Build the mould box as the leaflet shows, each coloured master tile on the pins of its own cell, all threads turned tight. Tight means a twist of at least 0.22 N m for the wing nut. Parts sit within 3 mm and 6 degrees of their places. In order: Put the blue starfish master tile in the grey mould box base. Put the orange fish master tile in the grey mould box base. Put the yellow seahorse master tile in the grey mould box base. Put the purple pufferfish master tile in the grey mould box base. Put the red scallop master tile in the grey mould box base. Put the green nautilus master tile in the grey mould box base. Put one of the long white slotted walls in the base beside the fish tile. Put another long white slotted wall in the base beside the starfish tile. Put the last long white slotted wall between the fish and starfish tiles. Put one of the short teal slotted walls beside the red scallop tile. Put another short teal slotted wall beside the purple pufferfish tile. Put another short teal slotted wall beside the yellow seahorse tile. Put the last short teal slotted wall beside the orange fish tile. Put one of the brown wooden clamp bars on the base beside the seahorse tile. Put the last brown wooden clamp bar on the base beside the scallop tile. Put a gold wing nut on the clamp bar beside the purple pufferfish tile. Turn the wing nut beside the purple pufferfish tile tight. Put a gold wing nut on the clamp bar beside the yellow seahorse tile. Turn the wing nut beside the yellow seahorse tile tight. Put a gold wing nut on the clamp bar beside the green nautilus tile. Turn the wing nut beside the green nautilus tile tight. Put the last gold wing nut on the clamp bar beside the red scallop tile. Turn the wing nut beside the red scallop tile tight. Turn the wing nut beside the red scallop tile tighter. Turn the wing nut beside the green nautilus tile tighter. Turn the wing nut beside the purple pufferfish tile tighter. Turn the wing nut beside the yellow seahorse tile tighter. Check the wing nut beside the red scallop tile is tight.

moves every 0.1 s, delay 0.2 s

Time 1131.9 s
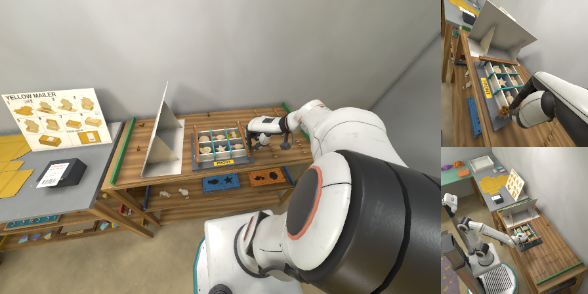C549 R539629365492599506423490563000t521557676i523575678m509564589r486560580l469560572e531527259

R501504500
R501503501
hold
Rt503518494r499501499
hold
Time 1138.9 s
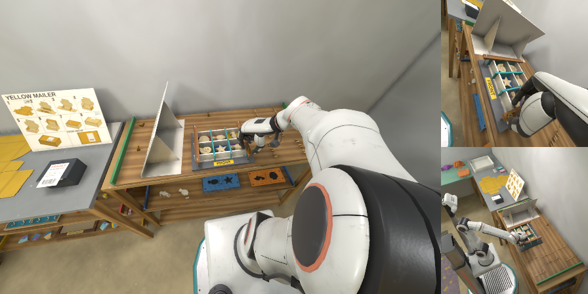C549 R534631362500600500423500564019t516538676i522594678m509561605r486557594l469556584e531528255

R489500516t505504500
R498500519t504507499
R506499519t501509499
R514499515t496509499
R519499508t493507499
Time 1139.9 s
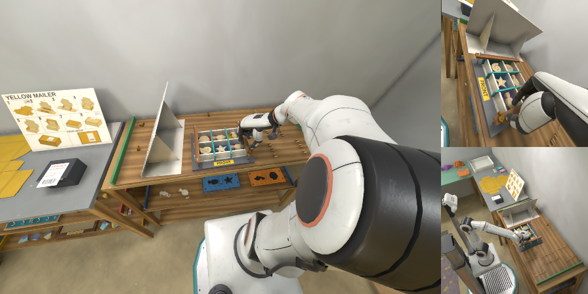C550 R535631369499600499423500564010t521547675i522594678m509561605r486557594l469556584e534527262

R487500485t502492501
R482500493t504494501
R481500500t506498501
R488500503t506502501
R495499501t506505500
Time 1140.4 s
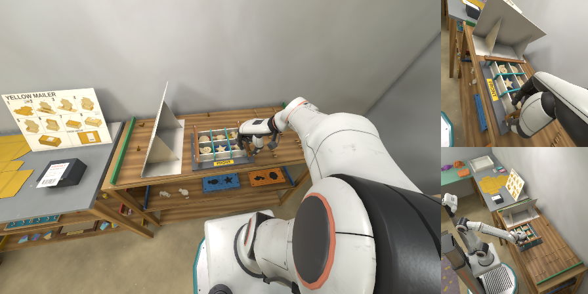C549 R533631362500600500423500564020t516536676i522594678m509561605r486557594l469556584e531528254

Rt504506499
Rt503507499
R500498501t500504499i500497500
R500492501t498502500i500495500
R500484502i500494500
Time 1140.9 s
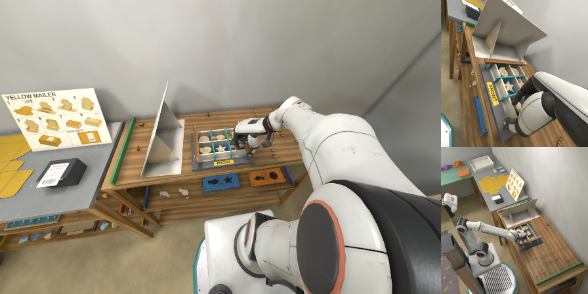C549 R529631362500600499423500564021t523535677i522594678m509561605r486557594l469556584e532528253

R498475505500502500500t498503499i500498499
R495470510500506500500t500510498i501493498m500500498r500500498l501500499
R489472523500512500500t500510498i501493498m500500496r500500496l501501497
R484477534501518501500t499500501i499501501m500500501r500500501l500500501
R481488538501521501500t499500501i499503501
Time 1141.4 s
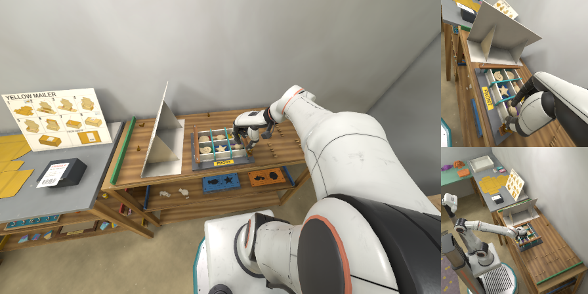C549 R527621364500600499426500567013t522540676i522587677m509562605r486557593l470556584e532529250

R481496539502522501500t500498501i499504501
R482499538503520500500t501507498i501493498m500500499r500500499l501500499
R482499535503519500500t500502500i500499500m499500500r499500500l501500500
R483500532503518500500t500507499i500495499m500500498r500500498l500500498
R485500530504517501500t500511497i501492497m500500495r500500496l500500496
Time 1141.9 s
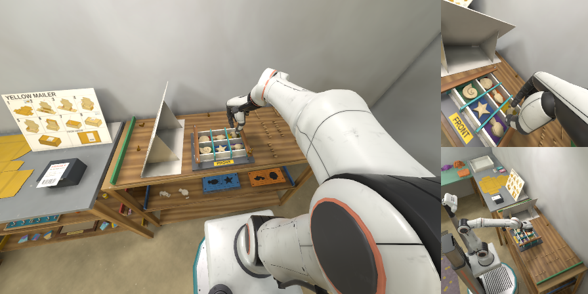C549 R518615384499600499456501590007t522545676i522585677m509562605r486557594l470556585e536527257

R486499528504515500500t500498501i500503501m500500501r500500501l500500501
R486499527503514500500t500494502i499507502
R487500526503514500500
R487501526502515500500
R485500530502517499500
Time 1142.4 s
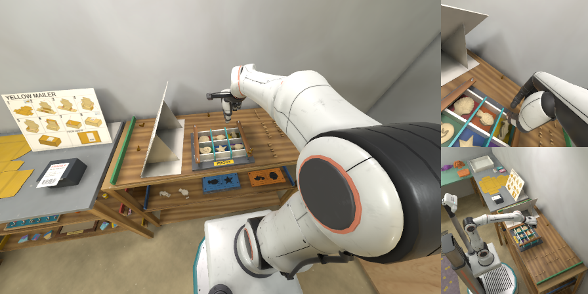C550 R509615401499600502486498599004t522548676i523585678m509562605r486557593l470555584e537526269

R483500534502519499500
R481501539503521499500
R479501544503524499500
R477501546502525498500
R478500543502523498500
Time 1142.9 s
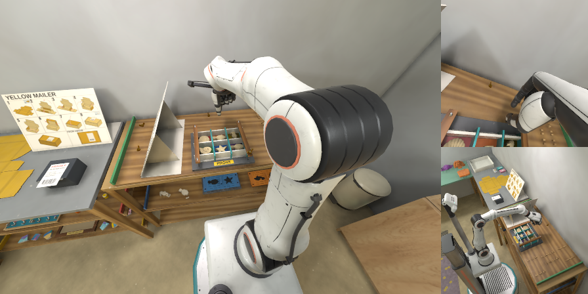C550 R500615419501600505520495598006t522546677i522586678m509562606r486557594l469555585e531528287

R481501539502521498500
R484504535502519498500
R484509532502517498500
R486514530502516499500
R489522523501513499500
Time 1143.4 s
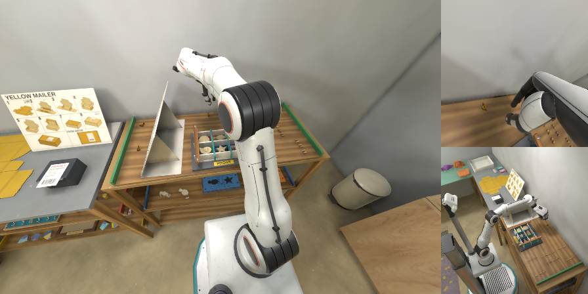C550 R489615442505600506559492580006t522546677i522586678m509562606r486557594l469555585e515543316

R493531516501509499500
R497533509501505499500
R500531503
R501529500
R501528499
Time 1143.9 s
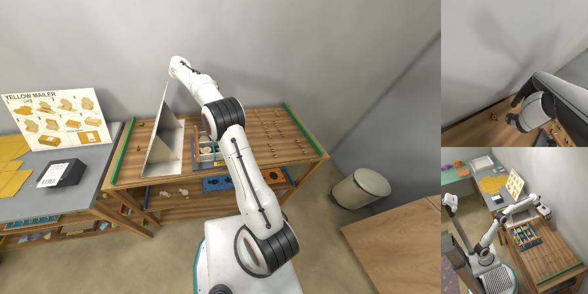C550 R483628453508599506575490566006t522546677i522586678m509562606r486557594l469555585e505561332

R501523499
R501517499
R501508499
hold
hold
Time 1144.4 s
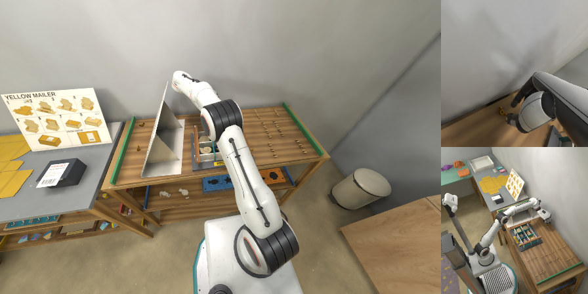C550 R483642453509599506575490566006t522546677i522586678m509562606r486557594l469555585e504563333

hold
hold
R502499499
R502499498
hold
hold
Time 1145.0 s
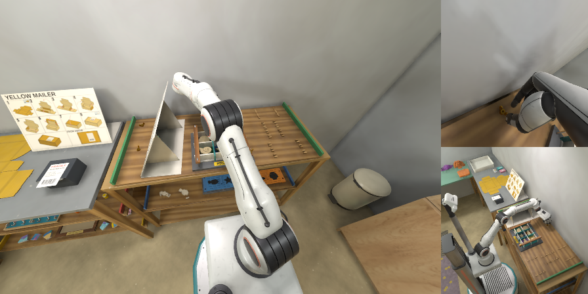C550 R483643453508599506575490566006t522546677i522586678m509562606r486557594l469555585e504563333

hold
R501507500
R501514501500499501500
R501516501
R501512500
R501506499
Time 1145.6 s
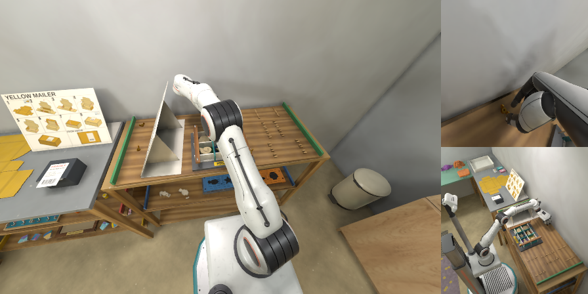C550 R483647453508600506574490566006t522546677i522586678m509562606r486557594l469555585e504564334

hold
hold
R501499499
Rt500504500i500499501
Rt500506500i500496501
Rt499506500i500495500
